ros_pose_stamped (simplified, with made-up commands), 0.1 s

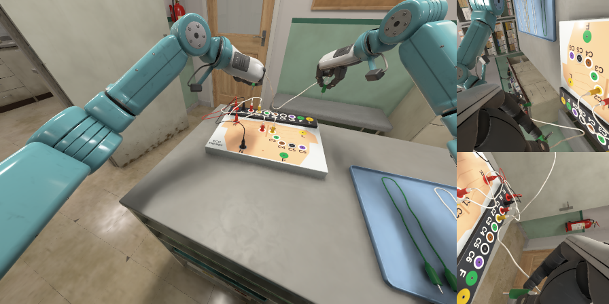R 734 -327 206, 43 -32 -84, 67 74 5, 1, tips 15 35 124, 16 58 126, 6 45 63. L 689 -75 226, 77 -30 -56, 36 93 0, 0, tips 16 -37 125, 16 -58 126, 7 -45 63. Base. Head 0 43. Camera 203 1 389, 73 0 -68, 0 -100 0
right_pose: {position: {x: 0.7342, y: -0.3270, z: 0.2055}, orientation: {x: 0.351, y: 0.894, z: -0.076, w: 0.268}}
right_gripper: {position: 0.0012}
right_thumb: {thumb_x: 0.0151, thumb_y: 0.0350, thumb_z: 0.1243}
right_index: {index_x: 0.0158, index_y: 0.0576, index_z: 0.1259}
right_middle: {middle_x: 0.0064, middle_y: 0.0448, middle_z: 0.0633}
left_pose: {position: {x: 0.6887, y: -0.0748, z: 0.2262}, orientation: {x: 0.162, y: 0.868, z: -0.087, w: 0.461}}
left_gripper: {position: 0.0000}
left_thumb: {thumb_x: 0.0157, thumb_y: -0.0368, thumb_z: 0.1246}
left_index: {index_x: 0.0157, index_y: -0.0581, index_z: 0.1261}
left_middle: {middle_x: 0.0066, middle_y: -0.0448, middle_z: 0.0628}
base: {forward: 0.0000, left: 0.0000, turn_left: 0.000}
head: {pan: 0.001, tilt: 0.751}

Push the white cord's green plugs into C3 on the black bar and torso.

right_pose: {position: {x: 0.7337, y: -0.3278, z: 0.2056}, orientation: {x: 0.351, y: 0.894, z: -0.075, w: 0.269}}
right_gripper: {position: 0.0000}
right_thumb: {thumb_x: 0.0165, thumb_y: 0.0417, thumb_z: 0.1221}
right_index: {index_x: 0.0168, index_y: 0.0501, index_z: 0.1236}
right_middle: {middle_x: 0.0064, middle_y: 0.0449, middle_z: 0.0635}
left_pose: {position: {x: 0.6882, y: -0.0756, z: 0.2265}, orientation: {x: 0.162, y: 0.868, z: -0.087, w: 0.462}}
left_gripper: {position: 0.0006}
left_thumb: {thumb_x: 0.0157, thumb_y: -0.0479, thumb_z: 0.1206}
left_index: {index_x: 0.0177, index_y: -0.0462, index_z: 0.1221}
left_middle: {middle_x: 0.0065, middle_y: -0.0449, middle_z: 0.0629}
base: {forward: 0.0122, left: 0.0390, turn_left: 0.017}
head: {pan: 0.003, tilt: 0.749}
